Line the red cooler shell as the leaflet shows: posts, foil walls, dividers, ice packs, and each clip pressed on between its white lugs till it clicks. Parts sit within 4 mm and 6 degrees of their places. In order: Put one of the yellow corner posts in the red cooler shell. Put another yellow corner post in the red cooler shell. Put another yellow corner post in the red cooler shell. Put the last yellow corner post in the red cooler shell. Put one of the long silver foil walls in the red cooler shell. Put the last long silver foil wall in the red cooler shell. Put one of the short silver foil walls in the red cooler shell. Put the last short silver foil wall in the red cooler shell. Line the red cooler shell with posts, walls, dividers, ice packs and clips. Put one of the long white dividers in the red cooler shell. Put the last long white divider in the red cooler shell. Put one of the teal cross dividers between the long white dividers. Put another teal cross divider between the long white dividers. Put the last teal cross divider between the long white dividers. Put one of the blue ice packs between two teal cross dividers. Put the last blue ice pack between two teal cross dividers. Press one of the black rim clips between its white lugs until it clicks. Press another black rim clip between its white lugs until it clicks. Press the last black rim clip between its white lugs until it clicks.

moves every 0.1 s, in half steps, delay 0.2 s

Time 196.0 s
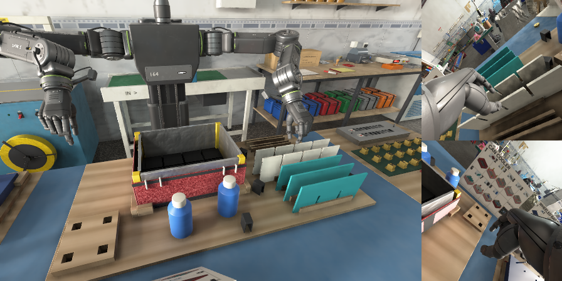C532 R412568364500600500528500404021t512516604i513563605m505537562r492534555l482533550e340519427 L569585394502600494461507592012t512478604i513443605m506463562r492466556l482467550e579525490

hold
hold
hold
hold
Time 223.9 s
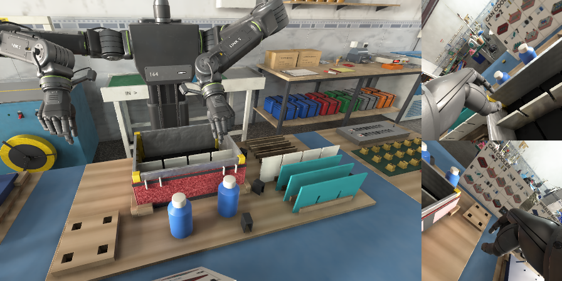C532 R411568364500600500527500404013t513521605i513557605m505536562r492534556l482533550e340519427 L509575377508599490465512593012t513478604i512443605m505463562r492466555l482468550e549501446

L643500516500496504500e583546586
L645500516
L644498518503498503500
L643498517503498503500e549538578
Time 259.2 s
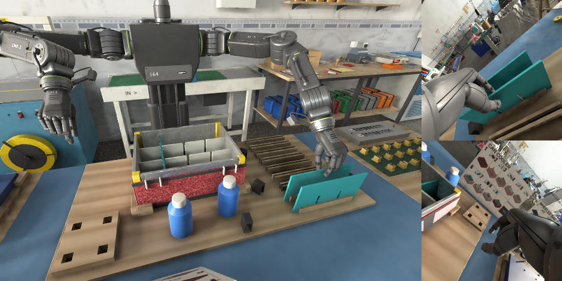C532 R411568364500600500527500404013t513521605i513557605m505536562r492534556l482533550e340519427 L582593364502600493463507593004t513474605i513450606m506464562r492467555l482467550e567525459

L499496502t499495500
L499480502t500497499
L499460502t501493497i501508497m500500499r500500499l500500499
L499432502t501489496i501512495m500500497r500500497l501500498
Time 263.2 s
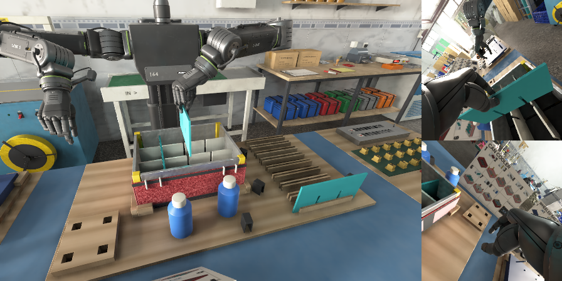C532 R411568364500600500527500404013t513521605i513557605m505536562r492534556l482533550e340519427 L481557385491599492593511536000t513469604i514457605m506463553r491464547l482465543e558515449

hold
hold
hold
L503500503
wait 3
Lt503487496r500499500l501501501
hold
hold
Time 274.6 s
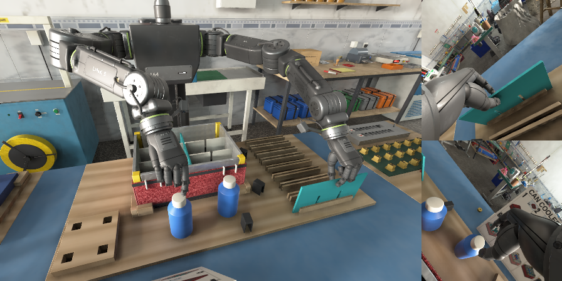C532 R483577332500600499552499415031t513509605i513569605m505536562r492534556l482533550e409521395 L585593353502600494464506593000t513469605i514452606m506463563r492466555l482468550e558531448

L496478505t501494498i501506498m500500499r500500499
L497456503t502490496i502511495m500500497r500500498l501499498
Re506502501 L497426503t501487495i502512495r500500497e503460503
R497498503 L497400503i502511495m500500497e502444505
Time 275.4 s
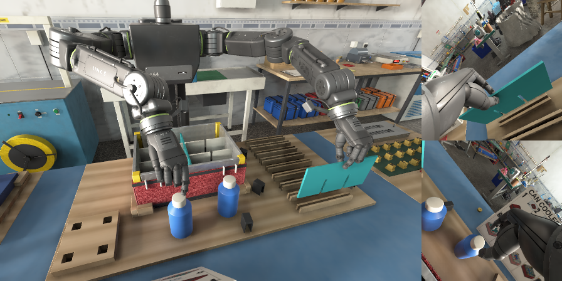C532 R483577332500600499552499415031t513509605i513569605m505536562r492534556l482533550e409520395 L585578353502600493464507593000t512467604i514455605m506463559r492466553l482467548e560522450

L467412516500512500500m500500497r500500498l501499498
L455440524500524500500
L439462531498536499500
L426478536498542499500m500499498r500499498l500500498
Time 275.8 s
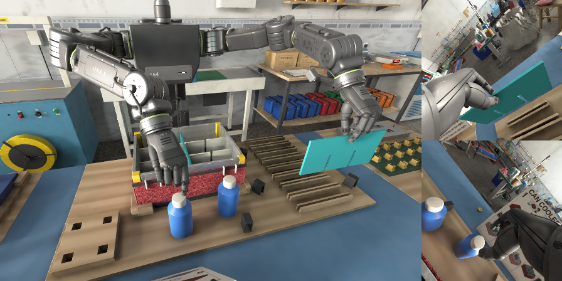C532 R483577332500600499552499415031t513509605i513569605m505536562r492534556l482533550e409521395 L581558354502600493467507594000t513467604i514455605m506463555r492466550l482466545e561513453

L414488539498546499500
L408496543498548499500
L405498544498550499500
L405498544500550500500r499499499l500499500
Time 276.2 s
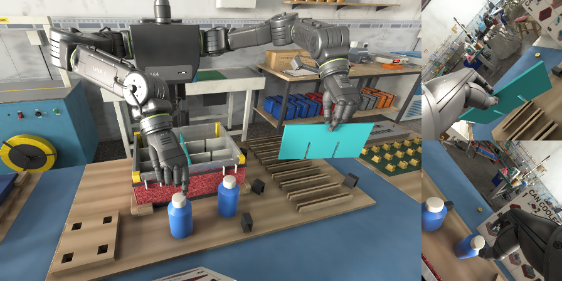C532 R483577332500600499552499415031t513509605i513569605m505536562r492534556l482533550e409521395 L572555358501600492486508599000t513467604i514455605m506462553r492466548l482466543e566510460

L403498543500550500500e513504521
L405500544500550500500e510504517
L403500543497550501500e508506512
L405500544497550501500
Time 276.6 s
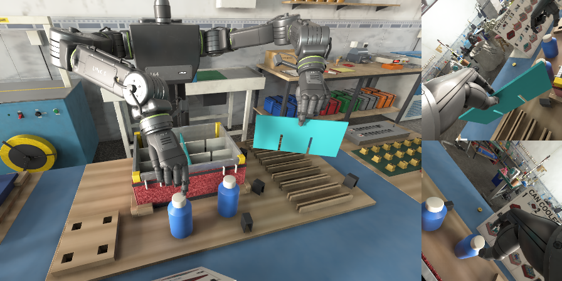C532 R483577332500600499552499415031t513509605i513569605m505536562r492534556l482533550e409521395 L557555365500600491513509599000t513467604i514455605m506462553r491465547l482465543e569511466

L403500543499550502500
L405500544500550500500
L405500544500550500500
L405500544498550499500
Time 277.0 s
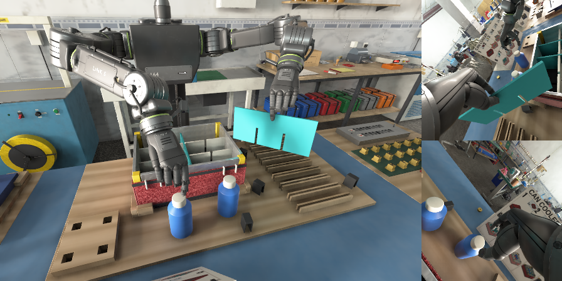C532 R483577332500600499552499415031t513509605i513569605m505536562r492534556l482533550e409521395 L539555372498600490543510590000t513467604i514455605m506462553r491465547l482465543e571512469

L403500543498550499500
L403500543498550499500e491502481
L403498543500550500500
L405500544500550500500
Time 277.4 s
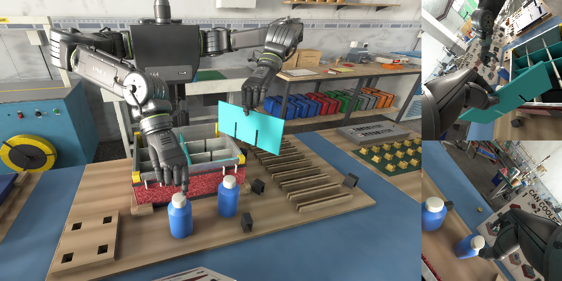C532 R483577332500600499552499415031t513509605i513569605m505536562r492534556l482533550e409521395 L524555379496599490566510574000t513467604i514455605m506462553r491465547l482465543e571513468

L406500542499548502500
L411500540499546502500
L422502536499542502500
L435504531500534500500
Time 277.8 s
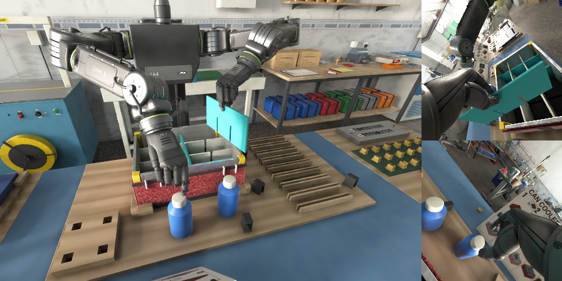C532 R483577332500600499552499415031t513509605i513569605m505536562r492534556l482533550e409521395 L509555385494599491584510554000t513467604i514455605m506462553r491465547l482465543e569514465

L456510522500522500500
L472514514500514500500
L486512507
hold
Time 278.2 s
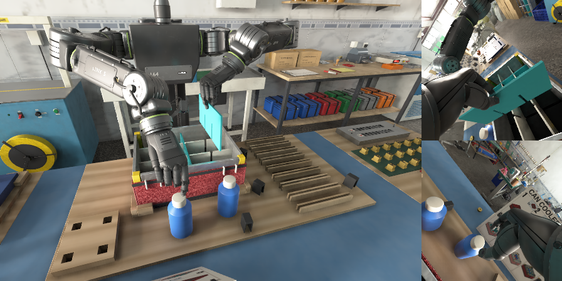C532 R483577332500600499552499415031t513509605i513569605m505536562r492534556l482533550e409521395 L499556390493599492592510538000t513467604i514455605m506462553r491465547l482465543e567515461

hold
hold
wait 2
L499500502t503487495r500499500
L500500500
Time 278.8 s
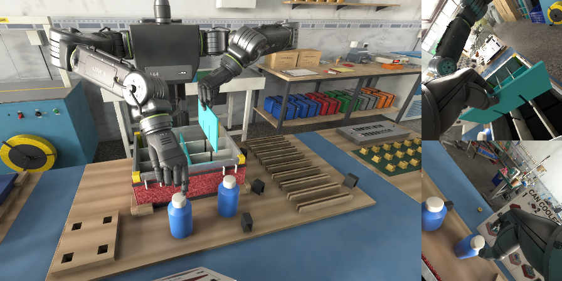C532 R483577332500600499552499415031t513509605i513569605m505536562r492534556l482533550e409521395 L498557390492599492593510536000t513467604i514455605m506462553r491465547l482465543e567516460

hold
hold
L499500502
hold
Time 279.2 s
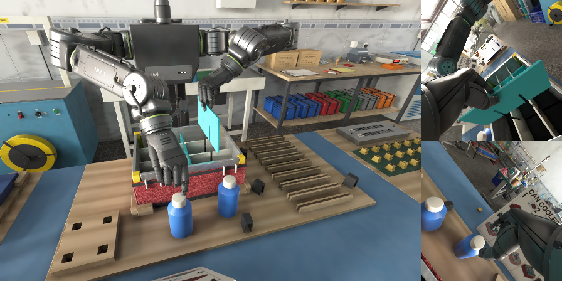C532 R483577332500600499552499415031t513509605i513569605m505536562r492534556l482533550e409521395 L498557390492599492593510536000t513467604i514454605m506462553r491464547l482465543e567516460

hold
Lt502488496l501501501
hold
hold
Ll501501501
Lr500500499
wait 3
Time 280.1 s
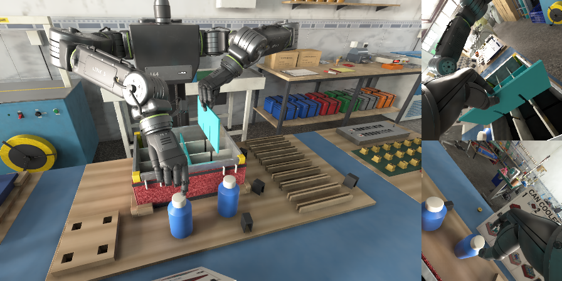C532 R483577332500600499552499415031t513509605i513569605m505536562r492534556l482533550e409521395 L498558390492599492593510536000t513467605i514455605m506462553r491464547l483467544e567516460

hold
L499498502499500497500
L501498503500502496500
L501504503
L501512503
L499520502e499504497
L499522502
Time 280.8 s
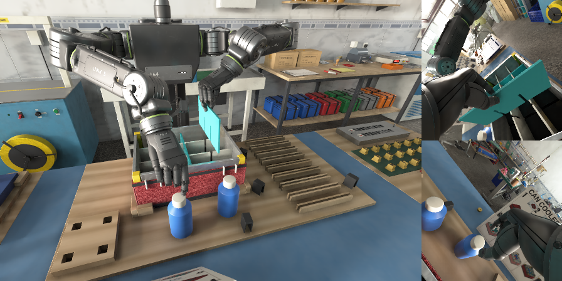C532 R483577332500600499552499415031t513509605i513569605m505536562r492534556l482533550e409521395 L499558390494600492593508535000t513467605i514455605m506462553r491464547l483467544e567516460

L498518506
L496512509
L496508509
L498508506
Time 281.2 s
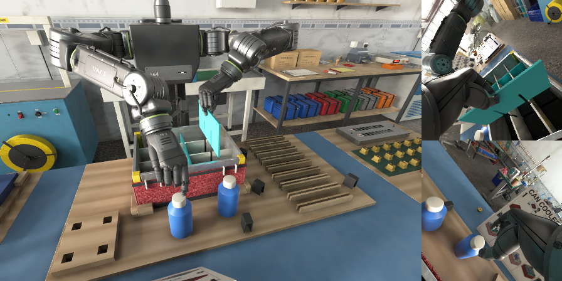C532 R483577332500600499552499415031t513509605i513569605m505536562r492534556l482533550e409521395 L499561390494600492593508535000t513467605i514455605m506462553r491464547l483467544e567517460

L500512500504500502500
L501516494508500501500
L501520494508500501500
L501522494506500501500
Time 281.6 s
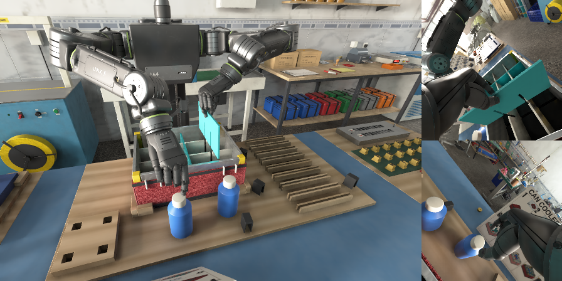C532 R483577332500600499552499415031t513509605i513569605m505536562r492534556l482533550e409521395 L499563391494600493593508535000t513467605i514455605m506462553r491464547l483467544e567518460

L500526496504500502500
L500530500
L500542500
L499554502e498522495
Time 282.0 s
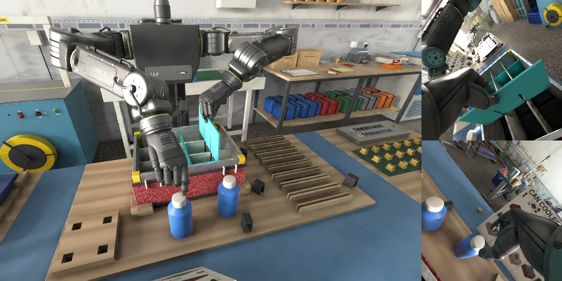C532 R483577332500600499552499415031t513509605i513569605m505536562r492534556l482533550e409521395 L499567389493600497593508535000t513467605i514455605m506462553r491464547l483467544e566520458

L497556501
L497552501
L497542501
L499538502
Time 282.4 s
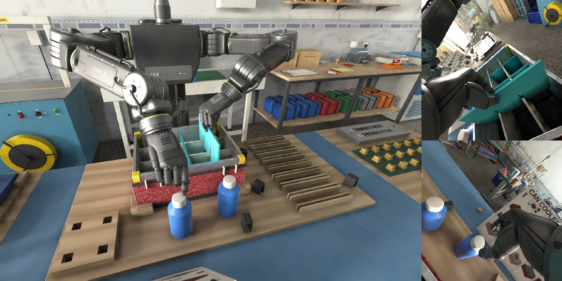C532 R483577332500600499552499415031t513509605i513569605m505536562r492534556l482533550e409521395 L499576389492600497593508535000t513467605i514455605m506462553r491464547l483467544e566523457

L498540504
L498544504498500499500
L497542503
L497538503
